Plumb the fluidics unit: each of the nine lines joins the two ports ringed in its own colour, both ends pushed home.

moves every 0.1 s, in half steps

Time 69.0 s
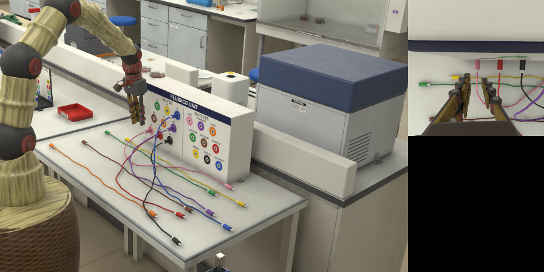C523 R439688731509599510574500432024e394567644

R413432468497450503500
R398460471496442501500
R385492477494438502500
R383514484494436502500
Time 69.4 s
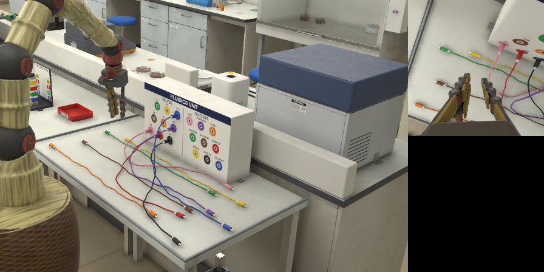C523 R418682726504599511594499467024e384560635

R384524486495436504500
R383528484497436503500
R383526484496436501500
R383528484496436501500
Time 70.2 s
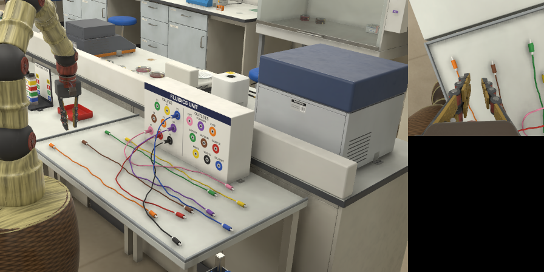C523 R370694721497600505585500553024e370560635

R399552487498452501500
R420562489498470501500
R449562492499486503500
R475548496501494502500
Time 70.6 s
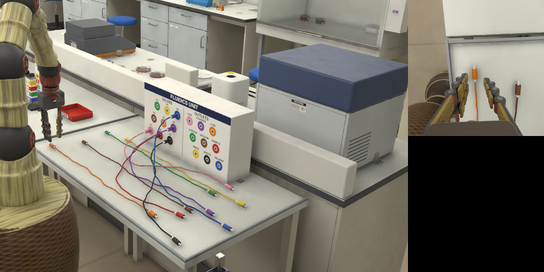C523 R356706719497600503573500568038e364564641

R493526498
hold
hold
R499496498
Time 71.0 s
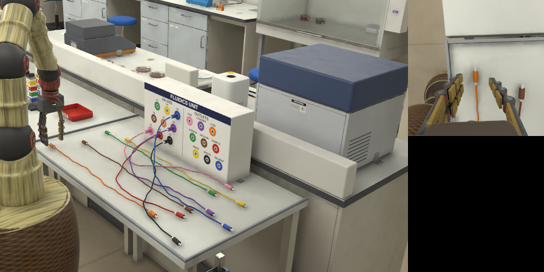C523 R356709719497600503573500568058e363565643

hold
R499500498500500500466
R501500496
R503502495
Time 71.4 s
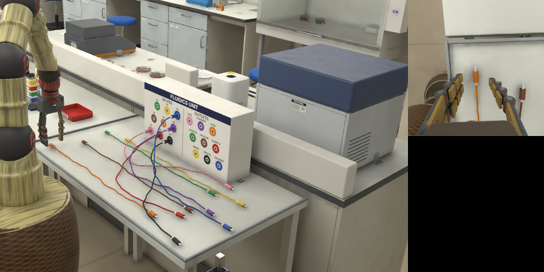C523 R356709719497600503573500568058e363566643

R503502495
R501502496
R501502496502500499500
R501502496
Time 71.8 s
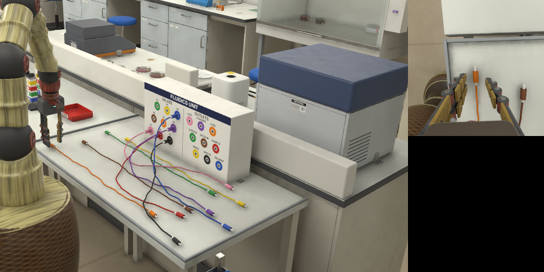C523 R356711718497600504573500568038e363566643

R502502493
R501506496
R501512496
R499516498
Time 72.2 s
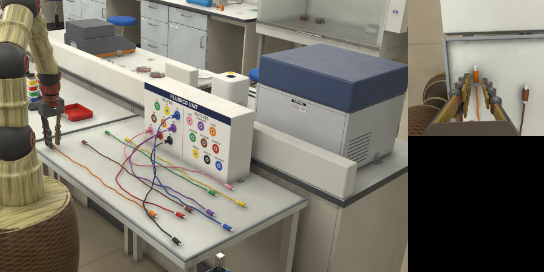C523 R356713718497600504573500568024e363567644

R501516497
R501512497
R501508496
hold
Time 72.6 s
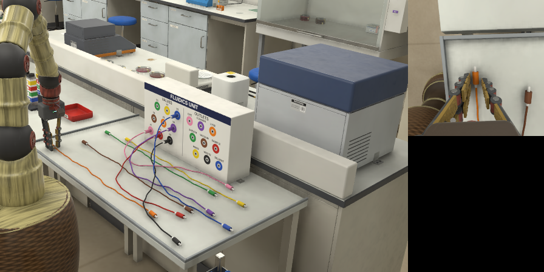C523 R356715718497600504573500568024e363568646

R499504498501500502476
hold
R499504498
R499504498502500499500
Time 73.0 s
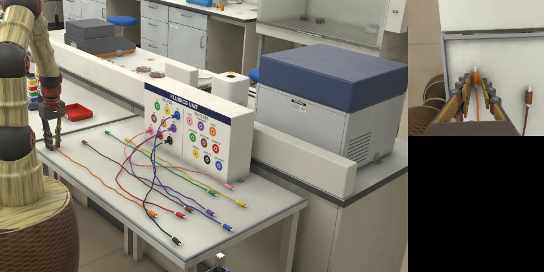C523 R356715718496600503573501568021e364568646

R499504498
hold
hold
hold
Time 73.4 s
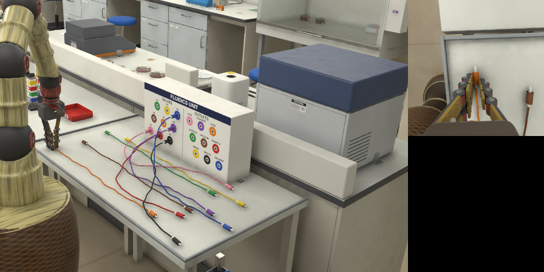C523 R356715718496600503573501568012e363568646

hold
hold
hold
hold
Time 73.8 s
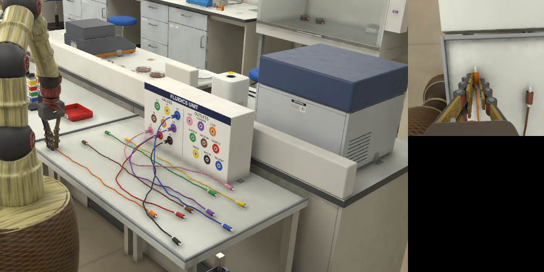C523 R356715718496600503573501568012e363568646

hold
hold
hold
hold
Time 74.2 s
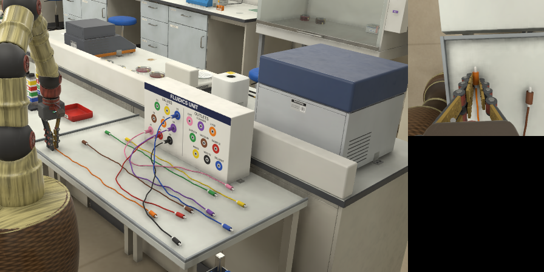C523 R356715718496600503573501568012e363568646

R497492492
R497478486502500499500
R509452476502504499500
R530430469500510500500
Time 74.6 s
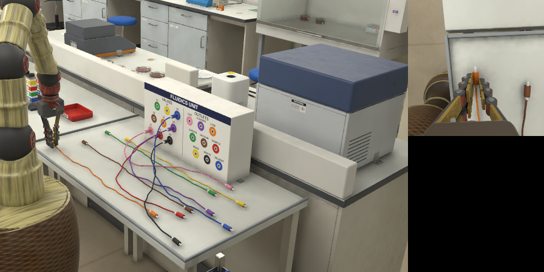C523 R357710715496600505574499567012e364565642

R566432471500524500500
R597450480498540501500
R615466491498554501500
R620474498497562499500
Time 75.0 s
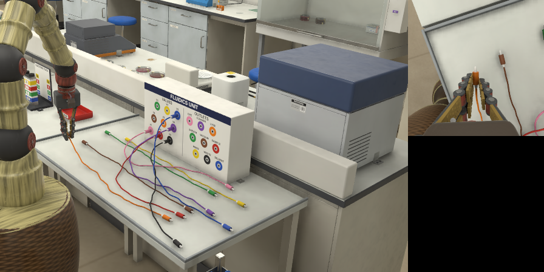C523 R377700712496600506591501542012e370560633

R621476495499564498500
R621476495499564498500
R621476495499564498500
R621478497499564498500
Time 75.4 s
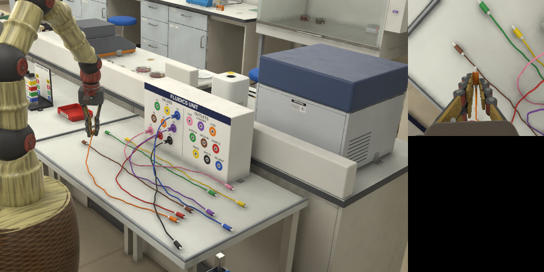C523 R401696712499600506600501499012e378559631

R621478497499564498500
R623476495499564498500
R621476495499564498500
R621476497499564498500
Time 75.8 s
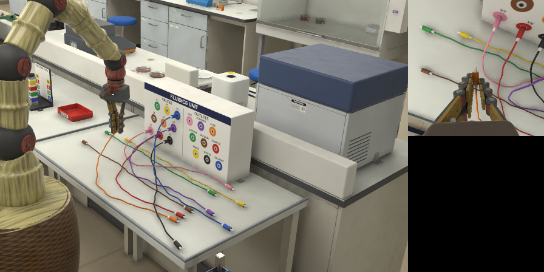C523 R425692712501600505590501456012e386560632

R622478499499562498500
R621478502499556498500
R610480508499538498500
R595484513499522498500
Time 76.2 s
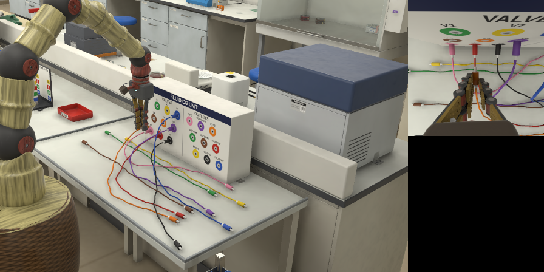C523 R448688714503600504571501429012e396563636

R568488515
R542494513
R517496507
hold
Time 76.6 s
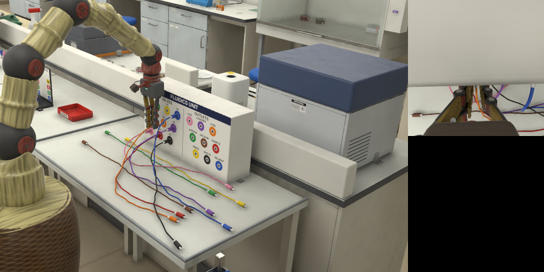C523 R456687716503600504569500427012e401566639

hold
hold
R502498499
R504498501
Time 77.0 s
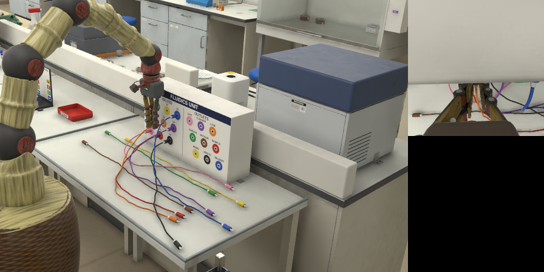C523 R456688717504600504569500427012e401566639

R505496503500502500500
R506494504
R506494504
R506496504
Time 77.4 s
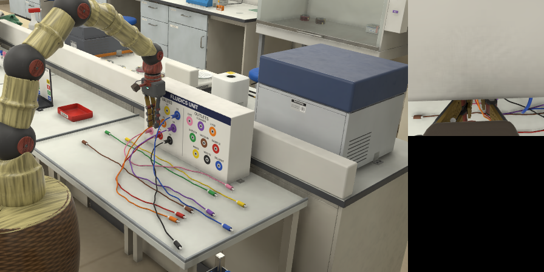C523 R457687718504600504568500427012e402567640

R506496504
R508496504
R507496502
R507498502
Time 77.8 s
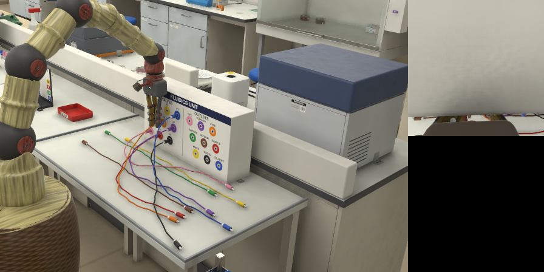C523 R459687719503600504568500427012e403568641

R508496504502500499500
R510496505
R510494505501500497500
R511494507
